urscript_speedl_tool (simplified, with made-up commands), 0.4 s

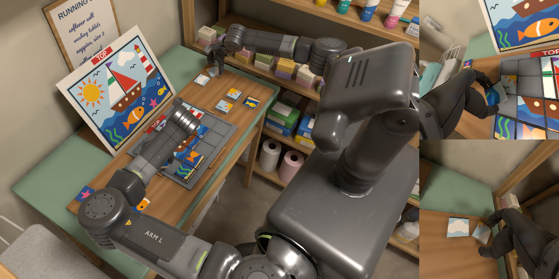R 32 844 997, 0 100 0, -46 0 89, 60, tips 15 9 125, 24 84 126, 6 84 126, -10 41 66, -21 39 60. L -150 835 535, 9 100 1, 99 -9 5, 47, tips 15 -15 124, 24 -77 126, 6 -77 125, -10 -42 56, -22 -42 51. Base. Camera 911, 1 80 60, 100 -1 0

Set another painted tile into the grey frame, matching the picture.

right: speedl(in_tool([0.000, 0.026, 0.005, 0.01, 0.00, 0.11]), a=5)
right: rq_move(95)
right: set_thumb([0.000, 0.000, 0.000])
right: set_index([0.000, 0.000, 0.000])
right: set_middle([0.000, 0.000, 0.000])
right: set_ring([0.000, 0.000, 0.000])
right: set_little([0.000, 0.000, 0.000])
left: speedl(in_tool([0.005, 0.060, 0.013, -0.06, 0.19, -1.59]), a=5)
left: rq_move(167)
left: set_thumb([0.000, 0.000, 0.000])
left: set_index([0.000, 0.000, 0.000])
left: set_middle([0.000, 0.000, 0.000])
left: set_ring([0.000, 0.000, 0.000])
left: set_little([0.000, 0.000, 0.000])
set_base([0.000, 0.000, 0.000])
